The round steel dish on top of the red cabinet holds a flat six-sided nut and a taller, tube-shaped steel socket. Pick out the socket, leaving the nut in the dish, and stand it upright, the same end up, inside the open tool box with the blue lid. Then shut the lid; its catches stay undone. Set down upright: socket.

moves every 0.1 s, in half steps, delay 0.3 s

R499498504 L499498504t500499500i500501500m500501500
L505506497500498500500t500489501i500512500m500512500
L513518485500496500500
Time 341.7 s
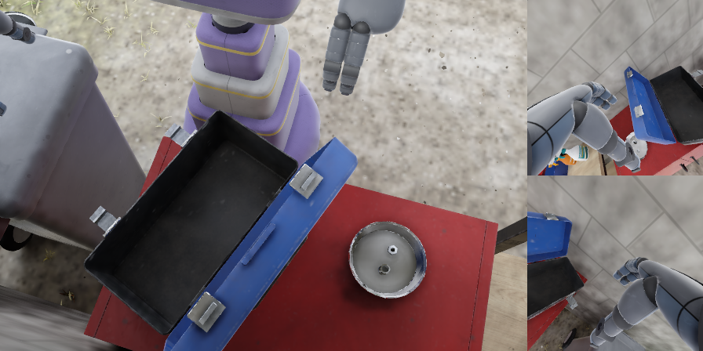C570 R415620329500600500472500404083t517489604i526592607m507592607e376614401 L517609329499600500527500596083t517511604i526408607m507408607e579607382

L525536472499494502500t500485501i500512500m500512500
L537554459499492504500t500487500i500511500m500511500
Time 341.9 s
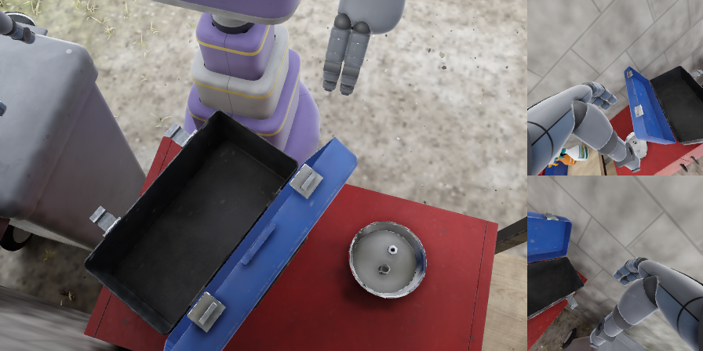C570 R415620329500600500472500404083t517489604i526592607m507592607e376614401 L517609328499600500527500596083t517510604i526409607m507409607e579607382

L546566449499490504500t500488500i500512500m500512500
L549570446501488502500t500494500i500510500m500510500
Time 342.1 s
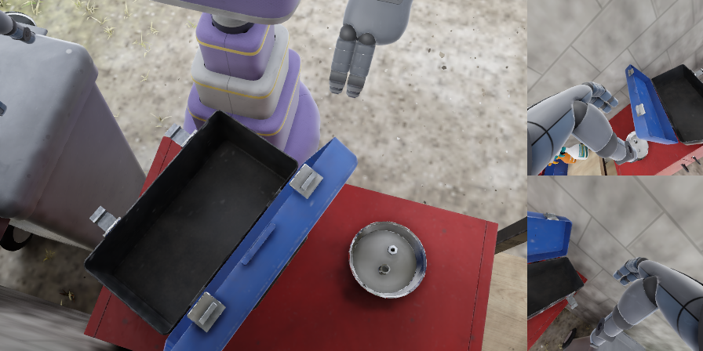C570 R415620329500600500472500404083t517489604i526592607m507592607e376614401 L519612326499600500526500597068t517501605i526418607m507418607e580608383

L552572444501488502500t500495500i500505500m500505500
L550574444499488504500m500501500
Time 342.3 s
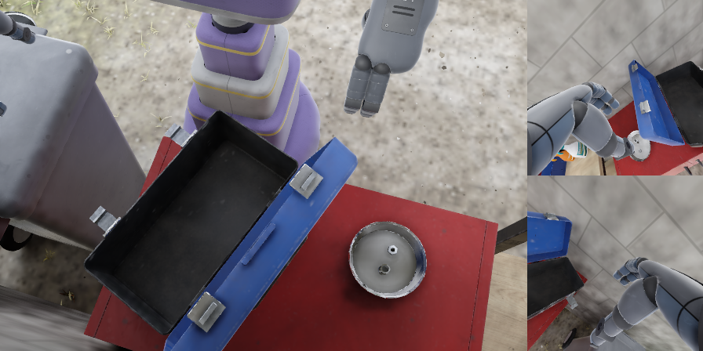C570 R415620329500600500472500404083t517489604i526592607m507592607e376614401 L525621319497600500522501598050t517492606i526426607m507426607e583612386

L549576446499488504500t500489499i500506499m500503499
L546578449499490502500t500498500i500504500m500502500
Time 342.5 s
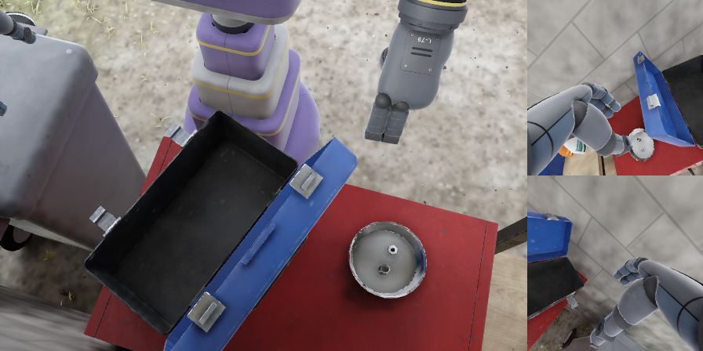C570 R415620329500600500472500404083t517489604i526592607m507592607e376614401 L529627314496600501518500598043t517490606i526431607m507431607e584613386

L541582452499490502500t500493499i500507498m500504499
L538588455499490502500t500504500i500499500m500499500
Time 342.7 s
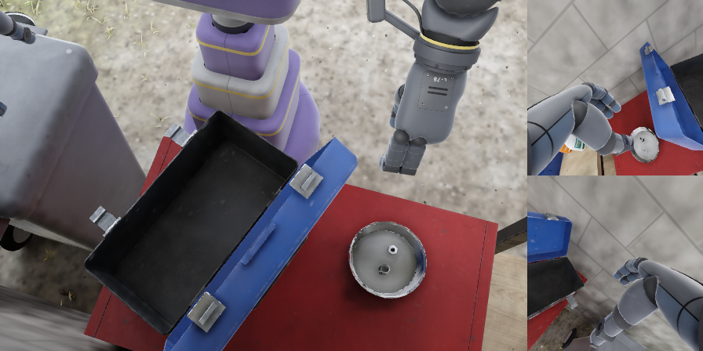C570 R415620329500600500472500404083t517489604i526592607m507592607e376614401 L535636308495600501514500599041t517488606i526431607m507431607e585616387

L537590459499490502500i500498500m500498500e490524493
L534592462499492502500e486524490
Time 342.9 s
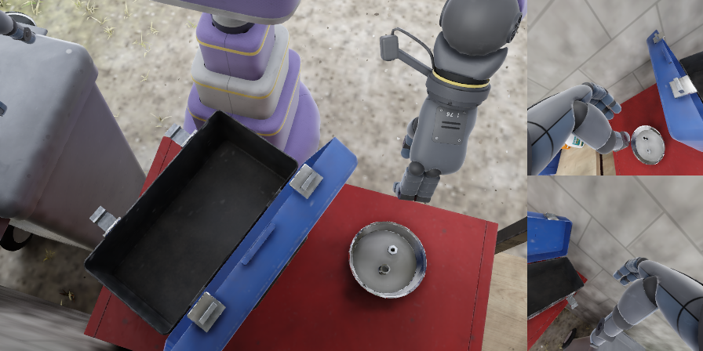C570 R415620329500600500472500404083t517489604i526592607m507592607e376614401 L540644302494600501510500599034t517483605i526434606m507434606e585619388

L529594467498492501500e483528487
L523598471498492501500e478534483
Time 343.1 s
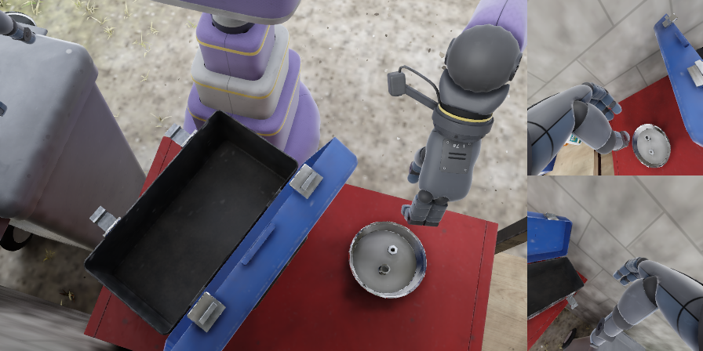C570 R415620329500600500472500404083t517489604i526592607m507592607e376614401 L544655297493600501507500600033t517483605i526435606m507435606e584621387

L522600475499494502500
L521602479499494502500
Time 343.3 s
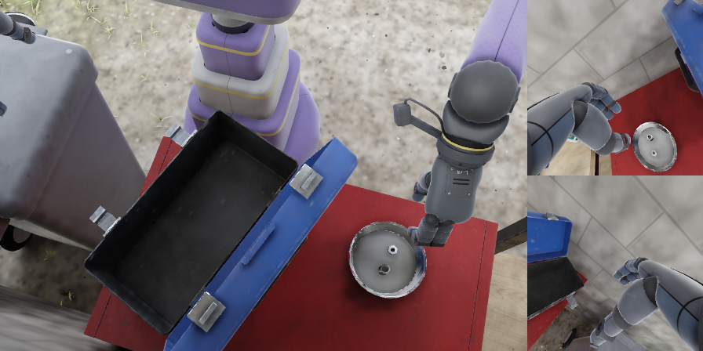C570 R415620329500600500472500404083t517489604i526592607m507592607e376614401 L548665293492600501504500600038t517486605i526433606m507433606e583624386

L516598480499494502500
L514588481
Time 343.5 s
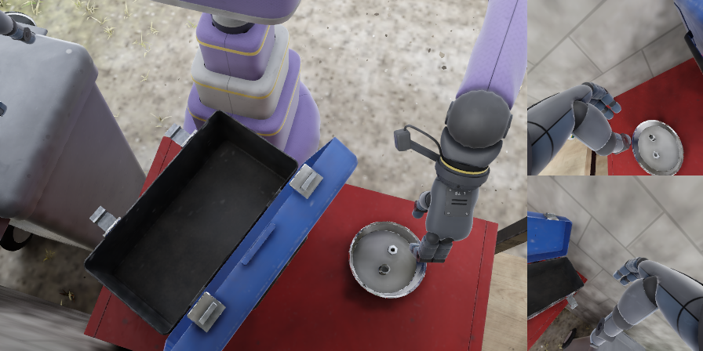C570 R415620329500600500472500404083t517489604i526592607m507592607e376614401 L550676289492600500501500600038t517487605i526433606m507433606e581627385

L512570487498496499500
L509548492498496499500
